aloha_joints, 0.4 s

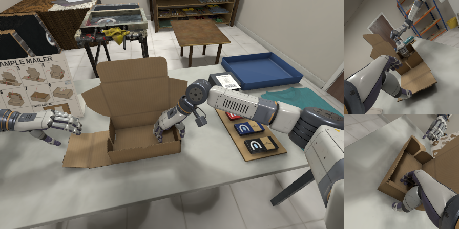R joints 62 40 -72 96 89 -64 -39, 513 -95 20, 0 -7 -100, 5 100 -7, 69, tips 15 5 124, 21 90 126, 4 87 125, -13 89 122, -27 90 109. L joints 41 47 -29 74 119 -88 -80, 537 263 88, -1 -48 -88, 1 88 -48, 80, tips 15 1 124, 21 -94 125, 4 -94 125, -12 -95 122, -27 -95 106. Torso joints 640. Base. Head -12 46. Camera 127 -17 553, 68 -14 -72, -21 -98 0
[0.710, 0.825, -0.503, 1.295, 2.080, -1.544, -1.388, 0.83, 0.015, 0.001, 0.124, 0.021, -0.094, 0.125, 0.004, -0.094, 0.125, -0.012, -0.095, 0.122, -0.027, -0.095, 0.106, 1.090, 0.701, -1.261, 1.680, 1.555, -1.121, -0.676, 0.72, 0.015, 0.005, 0.124, 0.021, 0.090, 0.126, 0.004, 0.087, 0.125, -0.013, 0.089, 0.122, -0.027, 0.090, 0.109, 0.640, 0.000, 0.000, 0.000, -0.209, 0.803]

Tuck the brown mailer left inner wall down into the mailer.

[0.715, 0.824, -0.505, 1.278, 2.072, -1.552, -1.400, 0.83, 0.015, 0.000, 0.124, 0.021, -0.094, 0.125, 0.004, -0.095, 0.125, -0.012, -0.095, 0.122, -0.027, -0.096, 0.106, 1.090, 0.690, -1.275, 1.666, 1.541, -1.129, -0.672, 0.76, 0.016, 0.004, 0.124, 0.021, 0.087, 0.126, 0.003, 0.098, 0.126, -0.013, 0.089, 0.122, -0.028, 0.091, 0.108, 0.640, 0.000, 0.000, 0.000, -0.209, 0.803]
